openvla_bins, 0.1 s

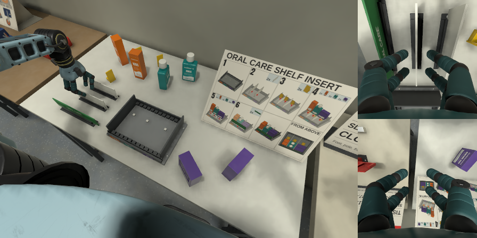R 416 114 316, 0 55 84, -93 -31 20, 30, tips 19 -23 131, 19 23 131, -19 23 131, -19 -23 131. L -405 -130 721, 0 54 84, 46 -74 48, 30, tips 19 23 131, 19 -23 131, -19 -23 131, -19 23 131. Base. Head 22 57. Camera 1483, 0 -54 -84

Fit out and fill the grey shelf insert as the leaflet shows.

128 128 128 128 128 128 69 128 128 128 128 128 128 128 128 128 128 128 128 128 131 132 128 127 128 45 128 128 128 128 128 128 128 128 128 128 128 128 128 128 128 128 128
